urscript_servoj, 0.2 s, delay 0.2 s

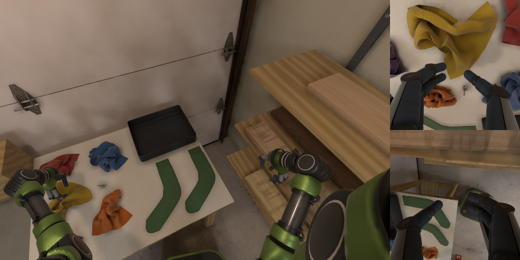R joints 41 -13 129 41 -90 123, 388 -372 252, 14 0 -99, -90 -42 -13, 46, tips 0 -32 145, 12 31 146, -12 31 147. L joints 38 18 73 27 -65 132, 527 520 114, -5 -1 -100, 100 -8 -5, 33, tips 0 26 145, 12 -24 146, -12 -24 147. Torso joints 779. Base. Camera 107 -13 977, 60 -11 -79, -18 -98 0
servoj([0.7113, -0.2182, 2.2486, 0.7131, -1.5651, 2.1421]) # right
rq_move(161) # right
set_thumb([0.000, -0.032, 0.145]) # right
set_index([0.012, 0.031, 0.146]) # right
set_middle([-0.012, 0.031, 0.147]) # right
servoj([0.6684, 0.3104, 1.2731, 0.4758, -1.1304, 2.2963]) # left
rq_move(189) # left
set_thumb([0.000, 0.026, 0.145]) # left
set_index([0.012, -0.024, 0.146]) # left
set_middle([-0.012, -0.024, 0.147]) # left
set_torso([0.779])
set_base([0.000, 0.000, 0.0000])

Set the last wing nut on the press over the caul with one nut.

servoj([0.7120, -0.2183, 2.2485, 0.7140, -1.5653, 2.1418]) # right
rq_move(162) # right
set_index([0.012, 0.032, 0.146]) # right
servoj([0.4561, 0.1938, 1.3079, 0.4064, -0.9171, 2.4828]) # left
set_thumb([0.000, 0.025, 0.145]) # left
set_base([0.000, 0.000, -0.0001])
